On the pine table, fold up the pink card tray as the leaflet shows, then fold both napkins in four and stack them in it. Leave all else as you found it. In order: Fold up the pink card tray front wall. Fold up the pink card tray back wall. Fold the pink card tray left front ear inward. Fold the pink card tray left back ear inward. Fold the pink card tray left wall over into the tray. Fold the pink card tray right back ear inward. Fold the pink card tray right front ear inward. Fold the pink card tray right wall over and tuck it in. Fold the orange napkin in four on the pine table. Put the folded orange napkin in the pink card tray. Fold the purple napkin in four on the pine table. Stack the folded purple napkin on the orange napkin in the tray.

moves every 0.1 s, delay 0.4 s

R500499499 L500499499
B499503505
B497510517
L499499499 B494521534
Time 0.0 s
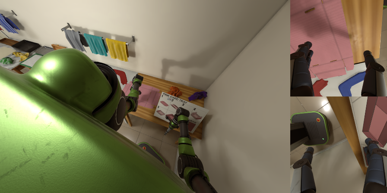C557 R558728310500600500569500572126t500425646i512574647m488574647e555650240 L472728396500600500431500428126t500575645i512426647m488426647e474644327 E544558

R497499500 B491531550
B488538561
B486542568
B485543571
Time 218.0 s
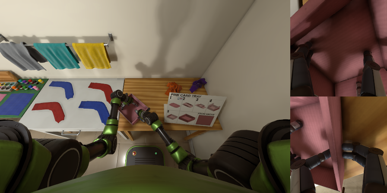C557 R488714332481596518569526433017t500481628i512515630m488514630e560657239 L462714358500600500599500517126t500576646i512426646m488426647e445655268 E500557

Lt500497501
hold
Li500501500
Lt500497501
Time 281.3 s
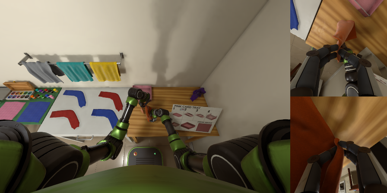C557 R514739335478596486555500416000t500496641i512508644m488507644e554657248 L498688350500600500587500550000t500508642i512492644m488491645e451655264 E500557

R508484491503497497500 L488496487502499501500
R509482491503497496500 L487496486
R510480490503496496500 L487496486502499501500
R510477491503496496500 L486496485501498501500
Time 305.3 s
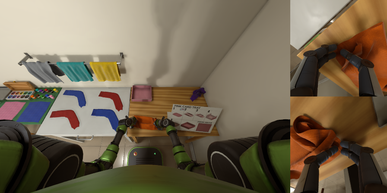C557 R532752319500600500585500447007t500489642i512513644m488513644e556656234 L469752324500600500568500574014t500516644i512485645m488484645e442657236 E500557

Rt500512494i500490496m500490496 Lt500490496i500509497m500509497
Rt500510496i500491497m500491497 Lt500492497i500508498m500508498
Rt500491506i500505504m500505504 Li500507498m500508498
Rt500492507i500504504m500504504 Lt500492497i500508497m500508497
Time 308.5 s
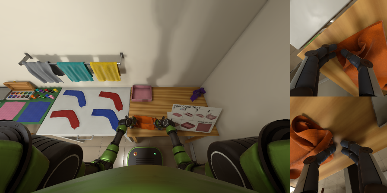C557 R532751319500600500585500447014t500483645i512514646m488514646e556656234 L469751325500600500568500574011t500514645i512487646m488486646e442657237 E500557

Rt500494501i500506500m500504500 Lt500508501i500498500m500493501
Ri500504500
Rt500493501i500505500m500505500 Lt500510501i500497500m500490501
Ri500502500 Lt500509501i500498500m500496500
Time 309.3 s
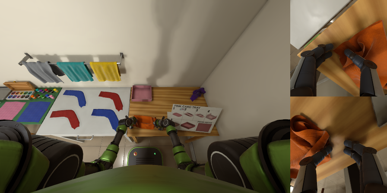C557 R532751320500600500585500447030t500474645i512522647m488521647e556656234 L469751325500600500568500574032t500526646i512478647m488475647e442657236 E500557

Rt500497501 Lt500501500m500503500
Rt500498501 Lm500503500
Rt500499501 Lt500499500m500503500
Rt500500501 Lt500498501
Lt500497501m500502500
Rt500501501 Lt500496500
R500502499t500500501i500501500m500501500 L500501499i500499500m500499500
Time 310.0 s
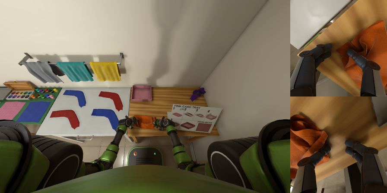C557 R532751320500600500584500447036t500471646i512524647m488524647e556656234 L469751325500600500568500574038t500531646i512476647m488475647e442657236 E500557

R500498499t500501501 L500497499
R501493499 L501492500i500498500m500498500
R501488499i500501500m500501500 L503487502
R500484499t500499499i500502500m500502500 L504484502t500501500i500498500m500498500
R498482501500501500500t500499499 L505482503500502500500
R495480504500502500500i500502500m500502500 L506480503500505500500t500503500i500498500m500498500
R494478507500504500500i500502500 L507478504500507500500t500502500m500498500
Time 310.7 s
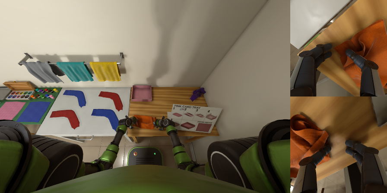C557 R532750319500600500585500447036t500472647i512525647m488525647e556656232 L470750325500600500568500574035t500527646i512475647m488475647e442657235 E500557

R493477508500504500500t500498500i500502500m500502500 L508477505500508500500t500503500i500498500m500497500
R493477509500504500500i500502500 L509476505500508500500m500498500
R493478508500504500500 L508477505500508500500t500501500
R495483506 L506483502
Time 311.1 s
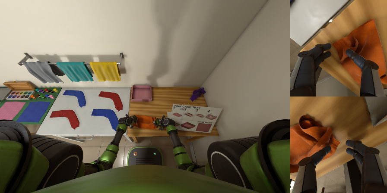C557 R532745320500600500584500446038t500472646i512527647m488527647e556656231 L471745326500600500569500572037t500528646i512473647m488473647e442657235 E500557

hold
hold
hold
hold
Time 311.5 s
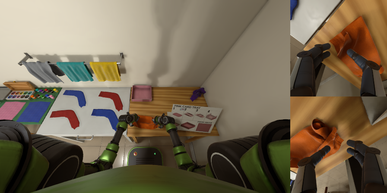C557 R529737323500600500581500442042t500470646i512529647m488529647e557656231 L474737328500600500576500565042t500530646i512471647m488471647e442657236 E500557

R500501503500506499500t500501500i500499500m500499500 L503502499499504501500t500499500
R501503506500511499500 L505505499498508503500i500501500m500501500
R501505509499516499500t500505499i500496499m500496499 L508507499498512504500
R501505510499517499500t500503500i500497500m500497500 L508508499498513504500t500499500
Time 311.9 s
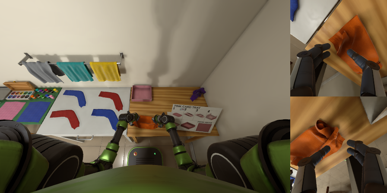C557 R529736323500600500581500441042t500470646i512529647m488529647e557656231 L475736328500600500577500564042t500530646i512471647m488471647e442657236 E500557

R501505511498518498500t500505498i500496499m500496499 L509508499497513504500t500499500i500501500m500501500
R501505511498518498500t500501500i500498500m500498500 L508509498497512504500
R502505511499518498500t500504499i500498499m500498499 L509508498497512505500t500499500i500501500m500502500
R502506510499517498500t500499501i500501501m500501501 L508509498497512505500t500499500
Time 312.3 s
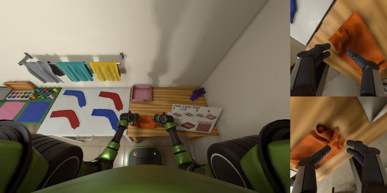C557 R529737326501600498572498430036t500473645i512527646m488526646e557656233 L476738328496600498583504556041t500529646i512472647m488472647e442657239 E500557

R501510507499513499500t500503500i500498500m500498500 L506511498498509503500
R500514504t500499501i500500501m500500501 L503514499
R500518501t500499500 L501517498
R500520499 L500517499
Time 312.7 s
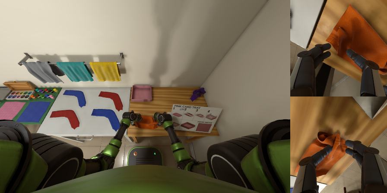C557 R530739329502600496559496419032t500476645i512524646m488524646e557657236 L479740327491600496588510546039t500529646i512473647m488473647e443657242 E500557

R500520498 L500517499
R500519499 L500516500
R500514499 L499512499
L500507499
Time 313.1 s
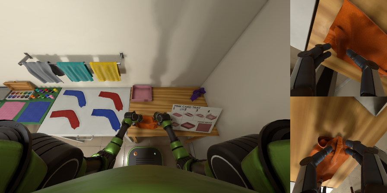C557 R530743331503600495551494414032t500475645i512525647m488524647e556657239 L480745327489599495591512540038t500528646i512473647m488474647e444657245 E500557

hold
Ri500499499m500499499 Lt500499500i500501500m500501500
Rt500504499i500496499m500496499 Lt500495499i500504499m500504499
Rt500508498i500493498m500493498 Lt500498500i500503500m500502500
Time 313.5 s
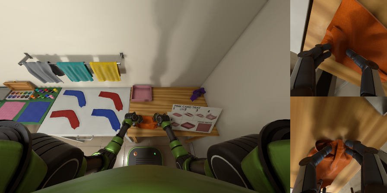C557 R530749330503600495551494414033t500474645i512525647m488524647e556657241 L480750327489599495591512540038t500528646i512473647m488474647e445657248 E500557

Rt500512497i500491498m500491498 Lt500495499i500504499m500504499
Rt500512496i500490497m500490497 Lt500498500i500502500m500502500
Rt500509497i500492498m500492498 Lt500496499i500502499m500503499
Rt500505499 Lt500498500i500502500m500502500
Rt500500501i500498501m500498501 Lt500497500i500503500m500502500
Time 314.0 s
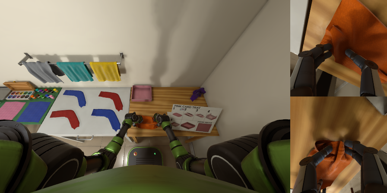C557 R530749331503600495551495414024t500479644i512520646m488520646e556657241 L480750327489599495591512540032t500525645i512476647m488476646e445657248 E500557

Rt500498502i500501501m500501501 Lt500491497i500507498m500507498
Rt500496503i500502502m500502502 Lt500499500i500501500m500501500
Rt500497502 Lt500494498i500504499m500505499
Rt500497501i500502501m500502501 Lt500502501i500499501m500498501
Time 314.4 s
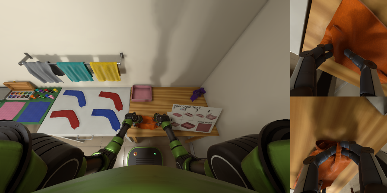C557 R530749330503600495551495414005t500489641i512512643m488511643e556657241 L480750327489599495591512540026t500522645i512478646m488479646e445657248 E500557

Rt500496501i500503501m500503501 Lt500495499i500504500m500503500
Rt500496501i500504501m500504501 Lt500502501i500499501m500499501
Ri500502501m500502501 Lt500496499i500503499m500504499
Rt500502500i500498500m500498500 Lt500502501i500499500m500499500
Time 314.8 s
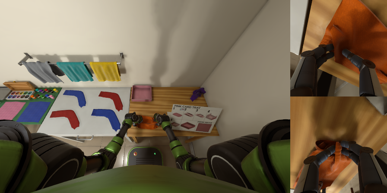C557 R530749330503600495551495414011t500486644i512513645m488513645e556657241 L480750327489599495591512540017t500516644i512482645m488483645e445657248 E500557

Rt500507498i500495498m500494498 Lt500495499i500505499m500504499
Rt500510496i500492497m500492497 Lt500503502i500500501m500500501
Rt500507497i500494498m500494498 Lt500498500i500501500m500502500
Rt500502500i500498500m500498500 Lt500504501i500499501m500499501
Lt500500501i500501501m500501501
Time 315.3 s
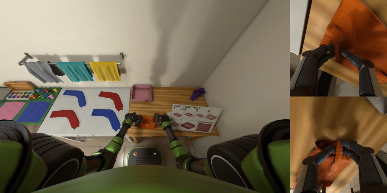C557 R530749330503600495551495414015t500483645i512515646m488515646e556657241 L480750327489599495591512540015t500515644i512483645m488484645e445657248 E500557

Rt500500501i500499500m500499500 Lt500498500i500501500m500501500
Ri500499500m500499500 Lt500499501i500501501m500501501
Rt500499501i500500501m500500501 Lt500496499i500504499m500504499
Rt500501500i500499500m500499500 Lt500498500i500503500m500503500
